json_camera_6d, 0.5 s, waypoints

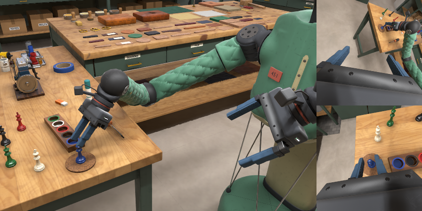R -247 105 855, -55 84 -1, -61 -39 68, 32. L 174 68 596, -73 46 51, -4 -77 64, 110. Camera 597, 1 -87 -48
{"right": {"position": [-0.247, 0.105, 0.855], "rotation": [-0.569, -0.379, -0.730, -0.614, -0.394, 0.684], "gripper": 0.032}, "left": {"position": [0.174, 0.068, 0.596], "rotation": [-0.683, -0.446, -0.578, -0.042, -0.767, 0.640], "gripper": 0.110}}

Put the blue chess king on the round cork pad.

{"right": {"position": [-0.219, 0.055, 0.851], "rotation": [-0.569, -0.381, -0.729, -0.614, -0.392, 0.685], "gripper": 0.032}, "left": {"position": [0.174, 0.068, 0.597], "rotation": [-0.684, -0.446, -0.578, -0.043, -0.766, 0.642], "gripper": 0.110}}
